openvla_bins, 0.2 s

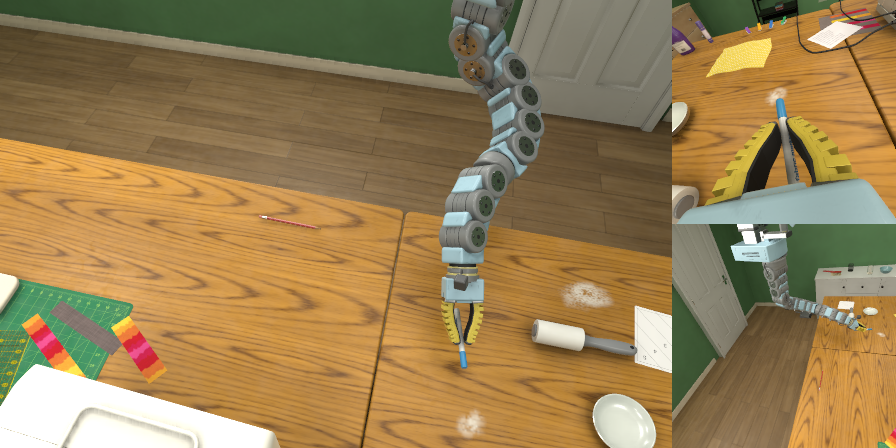R 267 249 1073, -2 100 -3, -100 -2 1, 7. Base. Camera 1107, 0 -59 -81

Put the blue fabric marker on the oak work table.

128 128 128 128 128 128 4 134 104 133
